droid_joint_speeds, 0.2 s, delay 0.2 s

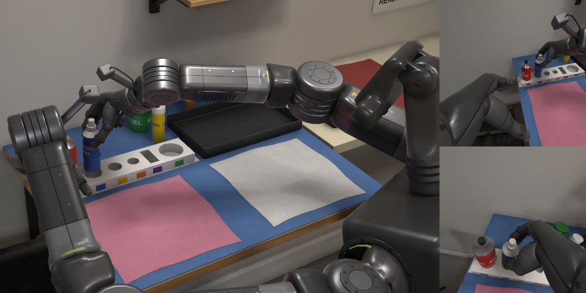R joints 117 -6 -95 45 68 -63 95, 753 103 115, 23 44 -87, 89 -45 0, 28, tips 16 24 125, 24 67 125, 7 67 125, -10 43 56, -22 42 51. L joints 117 61 -75 85 103 -72 28, 602 294 191, -6 -45 -89, -99 12 0, 96, tips 15 12 123, 21 -106 124, 4 -106 125, -13 -107 122, -28 -104 102. Torso joints 125. Base. Camera -199 911 880, 52 -67 -53, -77 -64 5

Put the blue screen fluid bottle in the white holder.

[-0.06, -0.06, -0.01, -0.07, -0.01, -0.04, -0.06, 0.86, 0.000, 0.000, 0.000, 0.000, 0.000, 0.000, 0.000, 0.000, 0.000, 0.000, 0.000, 0.000, 0.000, 0.000, 0.000, 0.00, 0.00, 0.00, 0.00, 0.00, 0.00, 0.00, 0.00, 0.000, 0.000, 0.000, 0.000, 0.000, 0.000, 0.000, 0.000, 0.000, 0.000, 0.000, 0.000, 0.000, 0.000, 0.000, 0.000, 0.000, 0.000, 0.00]
